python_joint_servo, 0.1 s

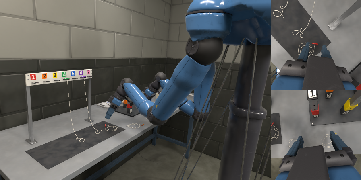R joints 10 -9 140 0 -100 0, 429 -279 106, 49 -9 -87, -18 -98 0, 94. L joints -38 28 84 -26 -98 57, 577 -55 70, 43 21 -88, 43 -90 0, 43. Torso joints 644. Base. Camera 71 854 469, 34 -91 -22, -93 -36 5
right.servo_j([0.179, -0.163, 2.439, 0.000, -1.754, -0.002])
right.gripper.move(0.094)
left.servo_j([-0.668, 0.489, 1.460, -0.447, -1.702, 1.002])
left.gripper.move(0.043)
torso.move(0.644)
base.move(0.000, 0.000, 0.000)

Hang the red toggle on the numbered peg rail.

left.servo_j([-0.655, 0.488, 1.429, -0.441, -1.668, 1.004])
